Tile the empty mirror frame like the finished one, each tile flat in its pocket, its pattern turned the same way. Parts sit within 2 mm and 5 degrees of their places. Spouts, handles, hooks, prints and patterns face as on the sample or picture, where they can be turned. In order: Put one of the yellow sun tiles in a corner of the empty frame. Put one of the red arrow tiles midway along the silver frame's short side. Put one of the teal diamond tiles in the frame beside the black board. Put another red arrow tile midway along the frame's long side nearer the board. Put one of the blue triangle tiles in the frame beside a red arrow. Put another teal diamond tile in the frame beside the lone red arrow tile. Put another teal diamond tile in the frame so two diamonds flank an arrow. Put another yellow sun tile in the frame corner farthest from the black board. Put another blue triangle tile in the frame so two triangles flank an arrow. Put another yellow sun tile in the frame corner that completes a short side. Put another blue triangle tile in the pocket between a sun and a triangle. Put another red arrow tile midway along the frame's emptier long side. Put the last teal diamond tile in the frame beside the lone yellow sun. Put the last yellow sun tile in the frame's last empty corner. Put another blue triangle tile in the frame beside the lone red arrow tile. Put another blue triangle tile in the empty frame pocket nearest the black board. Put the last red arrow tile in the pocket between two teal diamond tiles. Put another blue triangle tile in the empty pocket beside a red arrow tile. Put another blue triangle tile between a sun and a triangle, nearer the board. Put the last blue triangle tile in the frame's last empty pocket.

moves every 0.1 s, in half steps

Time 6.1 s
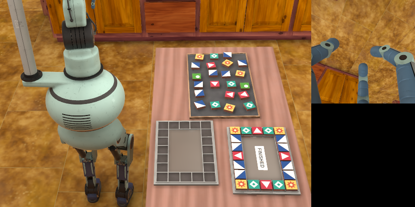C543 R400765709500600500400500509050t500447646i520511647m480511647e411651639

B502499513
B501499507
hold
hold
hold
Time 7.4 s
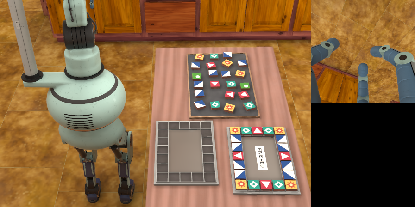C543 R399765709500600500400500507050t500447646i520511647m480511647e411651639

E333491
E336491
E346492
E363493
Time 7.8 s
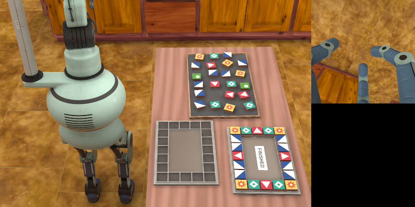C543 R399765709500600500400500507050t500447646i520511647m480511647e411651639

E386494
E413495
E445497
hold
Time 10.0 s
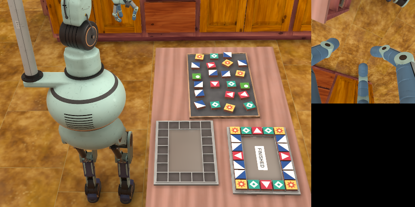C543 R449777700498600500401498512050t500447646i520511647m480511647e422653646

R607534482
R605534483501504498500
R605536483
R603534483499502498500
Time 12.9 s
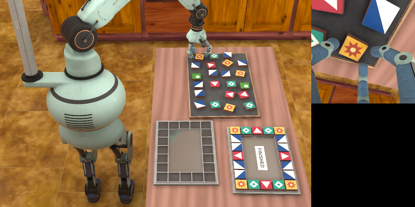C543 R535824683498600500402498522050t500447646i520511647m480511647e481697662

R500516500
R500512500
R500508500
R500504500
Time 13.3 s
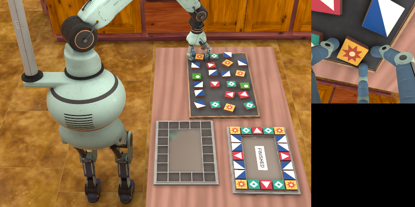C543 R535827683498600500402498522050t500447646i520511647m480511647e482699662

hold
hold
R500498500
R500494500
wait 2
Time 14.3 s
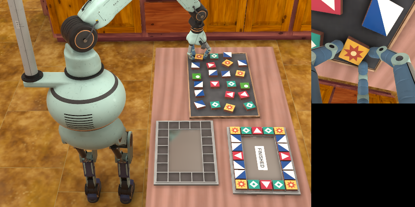C543 R535826683498600500402498522038t500455646i516509647m485509647e482698662

Rt500503501i497498500
Rt500505500i496498499m504498499
Rt500506500i495497499m505497499
Rt500507499i494496497m505496498
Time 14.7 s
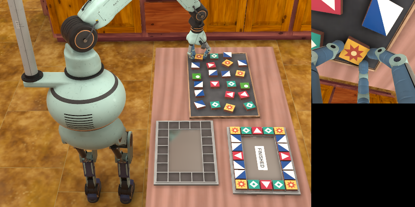C543 R535826683498600500402498522034t500456647i513509647m487509647e482698662

Rt500508498i495495497
Ri497494496m503495497
Rt500509497i499494497m502495497
hold
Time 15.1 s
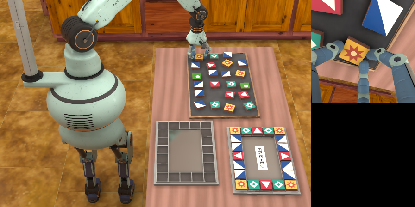C543 R535826683498600500402498522032t500456646i512508645m488508646e482698662

hold
R500484500
R499470498500502500500
R497464488500508500500
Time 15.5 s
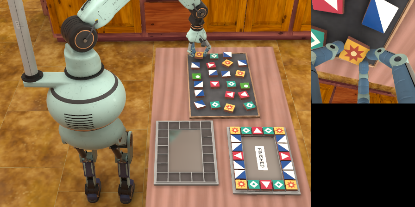C543 R535822683498600500403498523032t500456646i512508645m488508646e481696661

R491464476500514500500
R483466453500522500500
R475470432501530502500
R467476414501534502500
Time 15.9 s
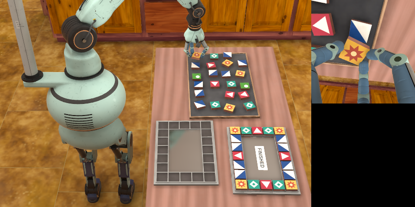C543 R530815671498600501409498541032t500456646i512508645m488508646e478687656

R463480405498534501500
R462486403498534501500
R463490400498532501500
R463494398500532500500
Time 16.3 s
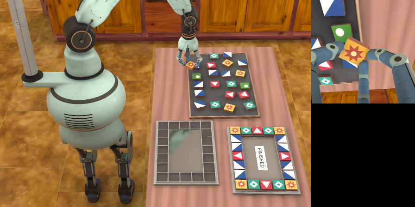C543 R522812649499600502422498562032t500456646i512508645m488508646e474678645

R461496399500534500500
R461498401498534501500
R461498401499534502500
R461502401499532502500
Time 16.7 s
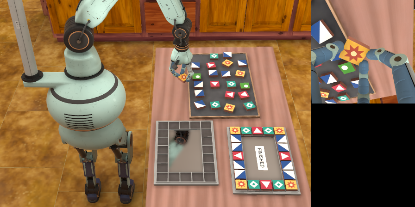C543 R513811628499600502441497580032t500456646i512508645m488508646e473673634

R461504399498532501500
R461504399498534501500
R463506398498534501500
R463508398498532501500
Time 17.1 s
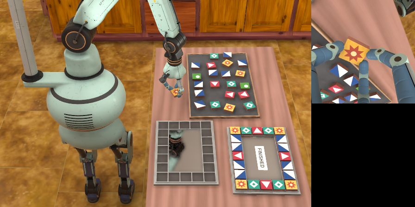C543 R505813605499600502463497593032t500456646i512508645m488508646e473671621

R461510401498532501500
R461514401498534501500
R462518403498534501500
R468520416500534500500
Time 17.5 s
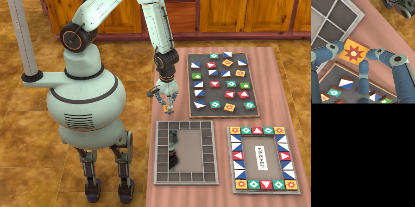C543 R496816584500600503488497599032t500456646i512508645m488508646e473671605

R475520432498532501500
R485520454498526501500
R491520476498518501500
R495514489
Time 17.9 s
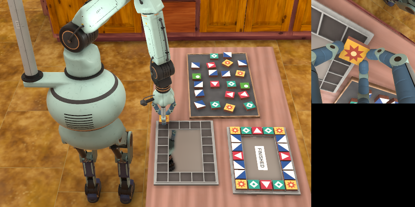C543 R493820575500600502505498600032t500456646i512508645m488508646e474675596

hold
hold
hold
hold
R497508497
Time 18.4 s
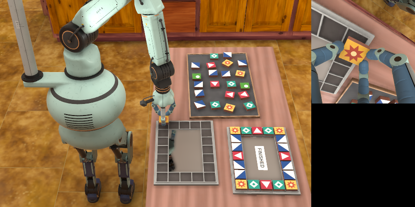C543 R493820575500600502505498600032t500456646i512508645m488508646e474675595

R496514493
R496518495
R498518499
R500514500
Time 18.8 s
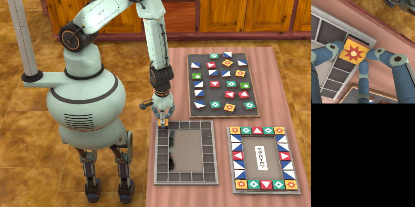C543 R492824574500600502505498600032t500456646i512508645m488508646e476678593

R500512500
R500510500
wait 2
R500500500
hold
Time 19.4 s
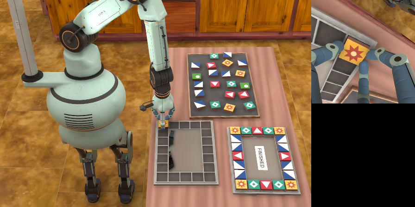C543 R492826574500600502505498600032t500456646i512508645m488508646e478679593

hold
Rt500491500i509505500m491505500
Rt500485500i508504499m492504499
Rt500480499i508504499m492504499
Rt500494500i506503500m494503500
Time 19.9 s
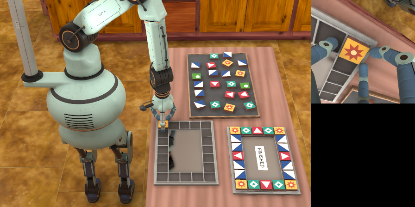C543 R492826574500600502505498600052t500442646i519511644m481512645e478679593

Rt500504500i502501501m498501501
Rt500508501i500500502m500499502
Ri498499502
Rt500503501
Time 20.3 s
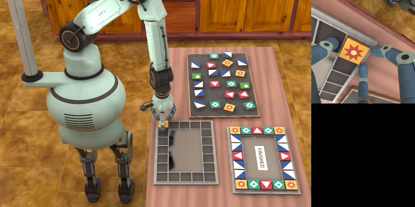C543 R492826574500600502505498600052t500446646i521512646m479512646e478679593

Rm501499500
hold
hold
R500486500
R501472502
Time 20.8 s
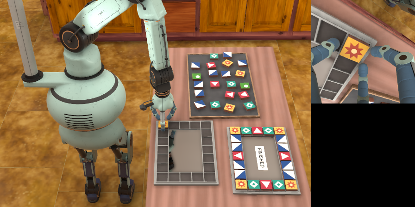C543 R492824574500600502505498600049t500448647i520512647m480511646e477679593

R504464505
R512460511
R527458528
R544460544
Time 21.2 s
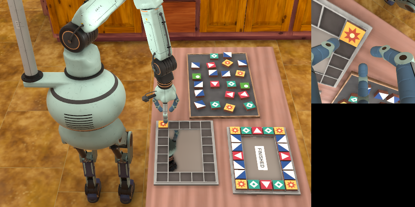C543 R497815579500600502505498600049t500448647i520512647m480511646e472672599

R558466558
R567472568502498499500
R570480572
R572484571
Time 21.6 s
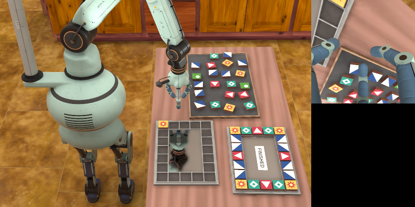C543 R511809593500600502504498600049t500448647i520512647m480511646e473671611

R573490573500498500500
R573494575
R571498573
R571502573
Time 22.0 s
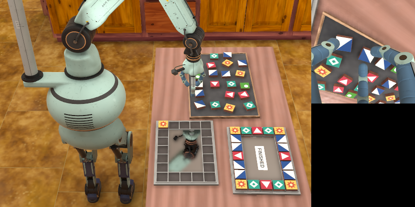C543 R527808609500600501503499600049t500448647i520512647m480511646e477674621

R572506571
R573508573502498499500
R570512572
R570516570
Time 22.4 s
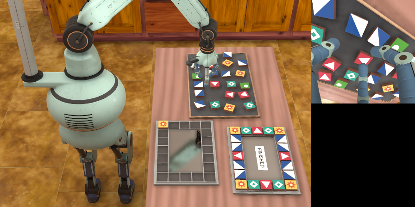C543 R543811625499600502502498600049t500448647i520512647m480511646e484682629

R561520560
R547522547
R532524531501498498500
R518522518
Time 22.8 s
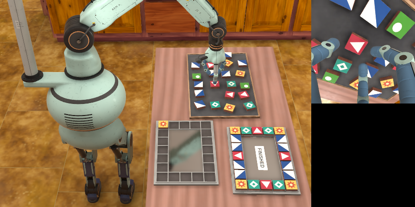C543 R552816634500600502501498600049t500448647i520512647m480511646e489691633

R507512509
R502504501
R500500500500500500500
hold
R500504500
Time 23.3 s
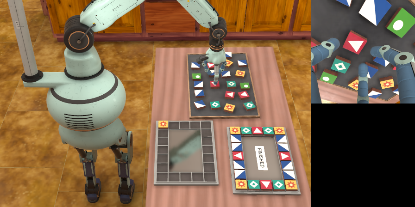C543 R552817635500600502501498600049t500448647i520512647m480511646e490693634

R502522501
R503538503
R503540503
R501530502
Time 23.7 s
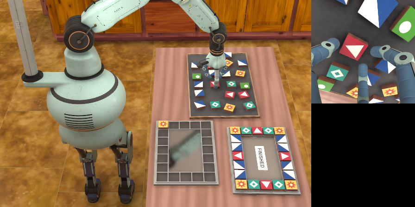C543 R553824635500600502501498600049t500448647i520512647m480511646e493697634

R500520500
R500512500
R500506500
hold
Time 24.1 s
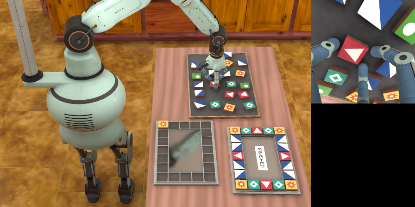C543 R553826635500600502501498600049t500448647i520512647m480511646e494699635

hold
Rt500509500i494496500m507496500
hold
hold
Rt500503500
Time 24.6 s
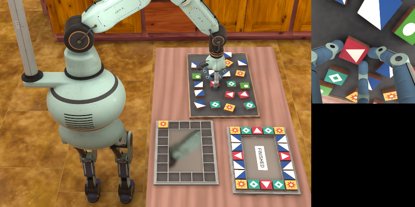C543 R553826635500600502501498600037t500455647i515509647m486509647e494699635

Rt500505499i497498500m503498500
Rt500506498i496497499m504497499
Rt500508498i495496498m504496499
Rt500508498m504495498
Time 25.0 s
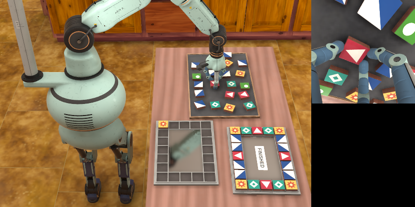C543 R553826635500600502501498600034t500456646i513509647m487509647e494699635

Rt500508498i496495496m503495497
Ri497494496m502494496
hold
hold
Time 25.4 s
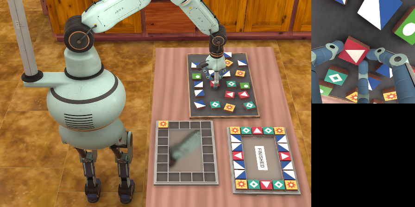C543 R553826635500600502501498600033t500456646i512508645m487508646e494699635

R500484500
R499470498
R494466487
R490468472
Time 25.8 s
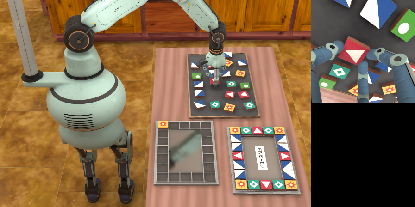C543 R552820634500600502501498600033t500456646i512508645m487507645e492696634

R486470450
R480474431
R474482416
R471486406
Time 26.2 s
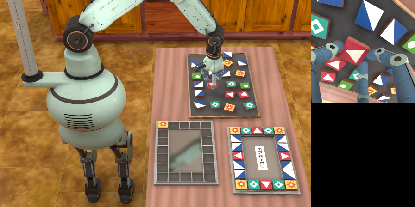C543 R547815618500600502501498600033t500456646i512508645m487507645e489689626

R470488400
R470490400
R468494401
R468496401498502501500
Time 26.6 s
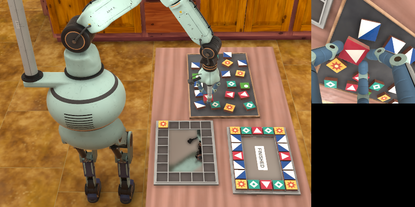C543 R540813596500600503501497600033t500456646i512508645m487507645e487685614

R470496402
R470498402
R470500400
R469500399
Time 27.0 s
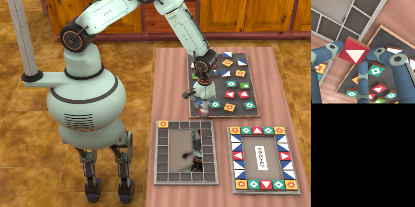C543 R534813574500600502502498600033t500456646i512508645m487507645e484684601

R470500400
R470502402
R470504402
R468504401500502500500
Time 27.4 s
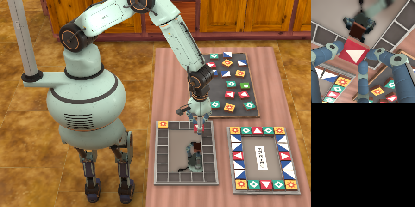C543 R527814552500600502502498600033t500456646i512508645m487507645e481686588

R470506400
R470508402
R468508401
R468510401
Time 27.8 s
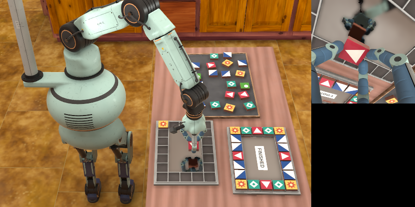C543 R521815533500600503503497600033t500456646i512508645m487507645e477690574

R470512402498502501500
R471516404
R474518416
R480518435
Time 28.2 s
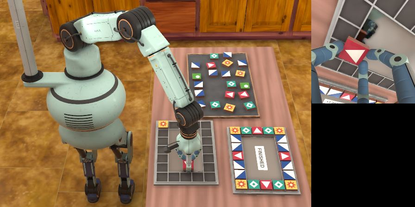C543 R514819512500600503504497600033t500456646i512508645m487507645e473697562

R486518456
R492518473
R497512488
hold
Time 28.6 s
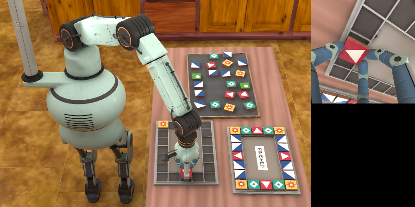C543 R512822506500600502504498600033t500456646i512508645m487507645e472702557

hold
R500498500
R500502500
R500510500
R498518501
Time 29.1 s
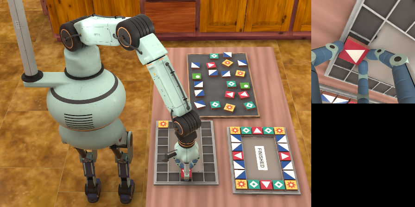C543 R512823507500600502504498600033t500456646i512508645m487507645e473703557

R498518501
R500512500
R500508500500498500500
R500506500
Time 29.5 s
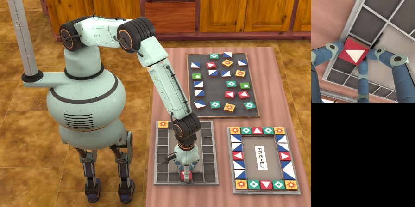C543 R512826507500600502503498600033t500456646i512508645m487507645e473704556

hold
hold
hold
Rt500488500i508504499m491505500
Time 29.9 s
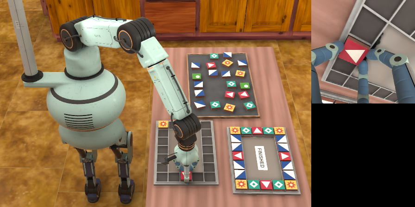C543 R512826507500600502503498600033t500456646i512508645m487507645e473705556

Rt500481499m492504499
Rt500477498i508505498m492505498
Rt500496500i506504501m496503500
Rt500508501i502501502m499501502
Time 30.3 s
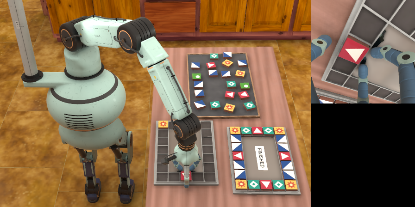C543 R512826507500600502503498600059t500436645i520512644m479512644e473705556

Rt500511502i500500503m501499503
Rt500507501i499499502
Ri499499501
hold
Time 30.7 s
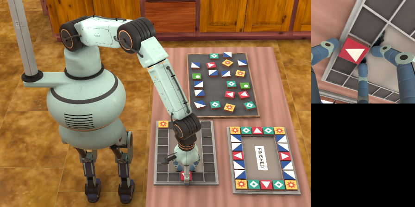C543 R512826507500600502503498600050t500447647i520512647m480511647e473705556

hold
hold
R500486500
R501472502
R507464509
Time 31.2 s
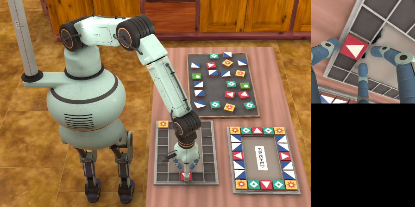C543 R512822507500600502503498600050t500447647i520512647m480511647e473703557

R516462518500498500500
R529464537500494500500
R545466556500492500500
R556470573500492500500
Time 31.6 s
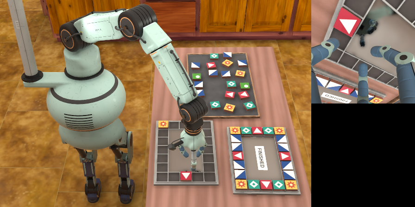C543 R518815514500600502499498600050t500447647i520512647m480511647e475697564

R563476582500492500500
R568482585500492500500
R568488585502492499500
R568492585502492499500
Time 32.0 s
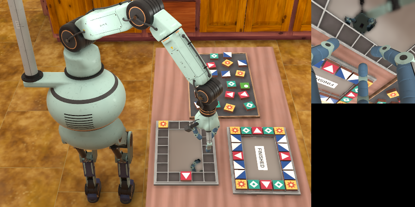C543 R535811535500600502492498600050t500447647i520512647m480511647e481694576

R568494585500492500500
R568496587500492500500
R568498587502492499500
R568500587502492499500
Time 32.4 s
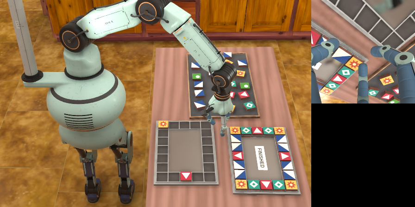C543 R550810554499600502486498599050t500447647i520512647m480511647e488696587

R568500585502492499500
R566504585500492500500
R566506587500492500500
R568506587502492499500
